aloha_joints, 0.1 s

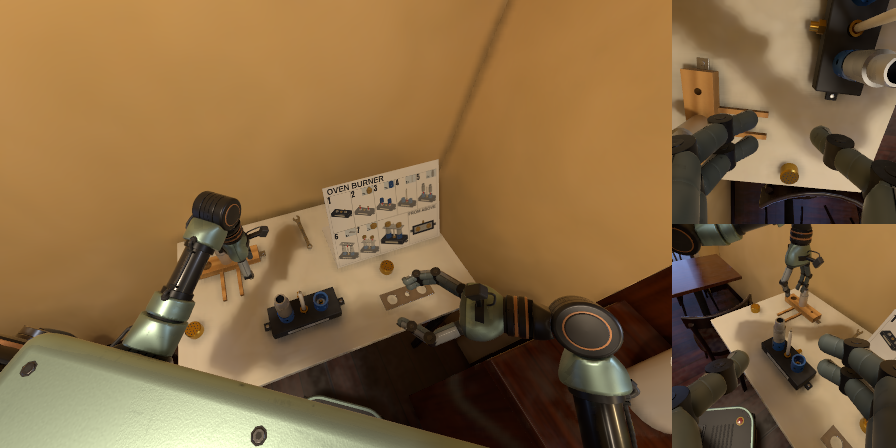R joints -15 22 136 79 -83 29, 334 -73 401, 12 88 -46, 99 -7 11, 56, tips 0 -37 146, 12 36 146, -12 35 147. L joints 2 21 108 22 -108 43, 421 329 220, 0 0 -100, -81 -59 0, 42, tips 0 30 145, 12 -29 147, -12 -29 146. Torso joints 930. Base. Head 12 53. Camera 125 18 883, 59 13 -80, 22 -98 0
[0.038, 0.365, 1.878, 0.386, -1.890, 0.743, 0.33, 0.000, 0.030, 0.145, 0.012, -0.029, 0.147, -0.012, -0.029, 0.146, -0.258, 0.387, 2.375, 1.370, -1.445, 0.510, 0.44, 0.000, -0.037, 0.146, 0.012, 0.036, 0.146, -0.012, 0.035, 0.147, 0.930, 0.000, 0.000, 0.000, 0.218, 0.925]

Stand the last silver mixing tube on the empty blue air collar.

[0.134, 0.505, 1.697, 0.517, -1.809, 0.687, 0.33, 0.000, 0.031, 0.145, 0.012, -0.029, 0.147, -0.012, -0.029, 0.146, -0.259, 0.388, 2.377, 1.370, -1.444, 0.510, 0.45, 0.000, -0.038, 0.146, 0.012, 0.035, 0.147, -0.012, 0.036, 0.147, 0.930, 0.000, 0.000, 0.000, 0.217, 0.925]
